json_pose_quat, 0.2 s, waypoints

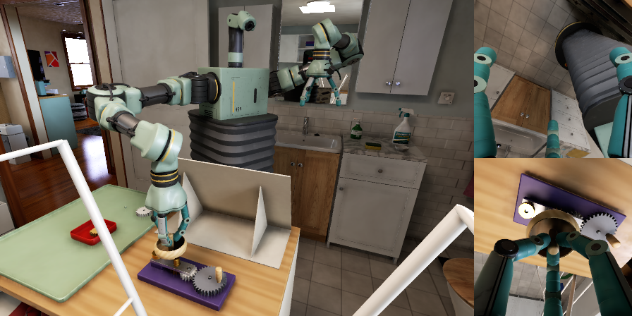R 441 -525 129, 1 0 -100, 94 33 0, 9, tips 0 -12 146, 11 6 147, -11 7 146. L 359 134 406, 0 0 -100, 0 -100 0, 142, tips 0 82 147, 71 -41 147, -71 -41 147. Base. Camera 942 -725 526, -73 59 -34, 62 78 2
{"right": {"position": [0.441, -0.525, 0.129], "rotation": [0.002, 0.580, 0.815, 0.001], "gripper": 0.009, "thumb": [0.000, -0.012, 0.146], "index": [0.011, 0.006, 0.147], "middle": [-0.011, 0.007, 0.146]}, "left": {"position": [0.359, 0.134, 0.406], "rotation": [0.001, -1.000, 0.000, 0.001], "gripper": 0.142, "thumb": [0.000, 0.082, 0.147], "index": [0.071, -0.041, 0.147], "middle": [-0.071, -0.041, 0.147]}, "base": [0.000, 0.000, 0.000]}

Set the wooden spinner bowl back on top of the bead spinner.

{"right": {"position": [0.444, -0.514, 0.129], "rotation": [-0.001, 0.582, 0.813, 0.002], "gripper": 0.000, "thumb": [0.000, -0.006, 0.143], "index": [0.002, 0.002, 0.142], "middle": [-0.003, 0.002, 0.142]}, "left": {"position": [0.359, 0.135, 0.405], "rotation": [0.000, -1.000, 0.000, 0.000]}, "base": [0.000, 0.000, 0.001]}
